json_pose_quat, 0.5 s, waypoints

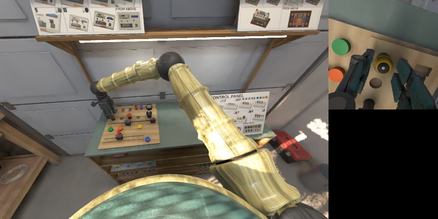R 762 284 916, 0 1 -100, 100 -6 0, 43. Base. Head -10 44. Camera 132 -14 1517, 71 -12 -69, -17 -98 0
{"arm": {"position": [0.762, 0.284, 0.916], "rotation": [0.005, -0.727, -0.686, -0.002], "gripper": 0.043}, "base": [0.000, 0.000, 0.000], "head": [-0.174, 0.767]}

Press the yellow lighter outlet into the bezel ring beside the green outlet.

{"arm": {"position": [0.762, 0.284, 0.912], "rotation": [0.004, -0.727, -0.686, -0.003], "gripper": 0.015}}
